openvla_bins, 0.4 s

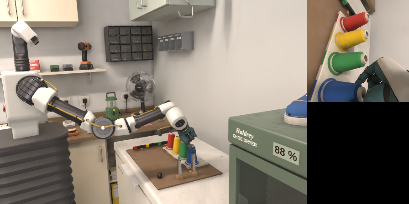R 183 223 1238, 49 86 17, 1 -19 98, 20, tips 15 22 124, 16 69 125, 7 45 62, -10 42 56, -22 42 51. Base. Camera 545, -4 -98 -19

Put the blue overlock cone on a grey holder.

128 129 127 128 128 128 15 127 113 132 126 143 133 128 128 128 128 128 128 128 128 128 128 128 128
